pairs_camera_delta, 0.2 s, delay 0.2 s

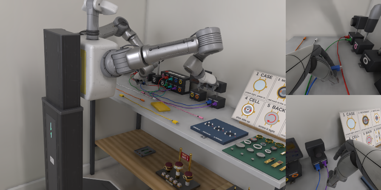R 369 -38 1773, 1 59 81, 99 9 -8, 22, tips 15 24 122, 17 77 124, 7 47 80, -11 44 71. L 9 -77 2207, 31 64 70, 78 24 -57, 0, tips 18 -40 123, 19 -62 124, 7 -47 72, -11 -44 63. Base. Camera 655, 6 -95 -32

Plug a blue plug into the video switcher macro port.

R: position x=+0 y=+0 z=+0 grip=-1 thumb thumb_x=+0 thumb_y=+0 thumb_z=+0 middle middle_x=+0 middle_y=+0 middle_z=+0 ring ring_x=+0 ring_y=+0 ring_z=+0 | L: position x=+1 y=-9 z=-2 rotation rx=+0.0 ry=+0.0 rz=+0.0 grip=+1 thumb thumb_x=+1 thumb_y=-7 thumb_z=-2 index index_x=+1 index_y=+6 index_z=-3 middle middle_x=+0 middle_y=-1 middle_z=-2 ring ring_x=+0 ring_y=-1 ring_z=-1 | base forward=+0 left=+0 turn_left=+0.0
